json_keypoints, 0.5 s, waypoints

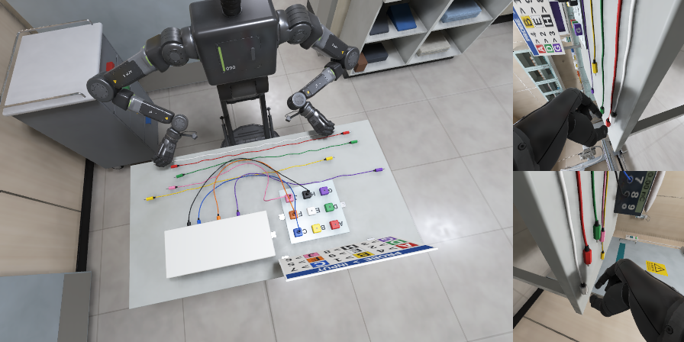R 245 -463 37, -2 -84 -54, 100 -2 0, 6, tips 15 33 124, 16 63 124, 7 44 74, -10 40 66, -21 40 59. L 256 371 37, 0 84 -54, -100 1 0, 8, tips 15 -30 124, 15 -62 125, 6 -44 73, -10 -40 65, -21 -39 59. Base. Camera 770 -48 1003, -36 3 -93, 19 98 -5
{"right": {"points": [248.0, -362.8, 102.4, 232.7, -463.1, 37.2, 258.2, -463.7, 37.1], "thumb": [15.5, 32.5, 123.6], "index": [15.6, 62.6, 124.2], "middle": [6.7, 43.6, 73.5], "ring": [-10.2, 40.0, 65.6], "little": [-21.2, 39.6, 59.0]}, "left": {"points": [255.0, 270.7, 102.7, 241.5, 371.4, 37.3, 269.6, 371.3, 37.3], "thumb": [15.4, -30.0, 123.7], "index": [15.5, -62.2, 125.0], "middle": [6.2, -43.9, 73.5], "ring": [-9.9, -40.5, 65.2], "little": [-21.3, -39.0, 58.8]}, "base": [0.0, 0.0, 0.000]}

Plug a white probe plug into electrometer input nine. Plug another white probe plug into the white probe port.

{"right": {"points": [248.2, -362.9, 78.9, 232.5, -463.2, 13.5, 258.9, -463.8, 13.5], "thumb": [14.6, 33.1, 124.8], "index": [15.6, 63.8, 125.4], "middle": [6.1, 43.5, 74.0], "ring": [-9.9, 40.4, 66.3], "little": [-21.4, 39.0, 59.8]}, "left": {"points": [250.6, 271.3, 78.9, 238.7, 371.9, 13.4, 263.8, 371.7, 13.4], "thumb": [15.3, -30.7, 124.3], "index": [15.7, -59.9, 125.6], "middle": [6.2, -43.9, 73.8], "ring": [-9.9, -40.5, 65.8], "little": [-21.5, -39.0, 59.6]}, "base": [0.1, -0.1, 0.000]}
